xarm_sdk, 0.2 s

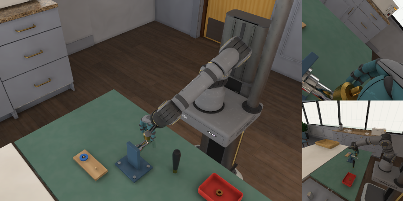R 443 -10 127, 0 0 -100, -20 -98 0, 39, tips 12 13 104, 21 65 106, 5 65 105. Base. Camera 943 516 899, -54 -55 -64, -72 70 0
arm.set_servo_cartesian([443.4, -10.0, 126.6, 179.9, -0.3, -11.4])
arm.set_gripper_position(415)
arm.move_thumb(12.4, 13.0, 104.3)
arm.move_index(21.0, 65.0, 105.6)
arm.move_middle(5.4, 64.7, 105.0)
base.move(0.0, 0.0, 0.0)

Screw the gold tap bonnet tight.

arm.set_servo_cartesian([443.8, -9.8, 126.4, 179.9, -0.3, 20.6])
arm.set_gripper_position(471)
arm.move_thumb(12.1, 11.4, 104.3)
arm.move_index(20.1, 68.5, 104.7)
arm.move_middle(5.4, 67.2, 105.0)
base.move(0.1, -0.2, 0.0)
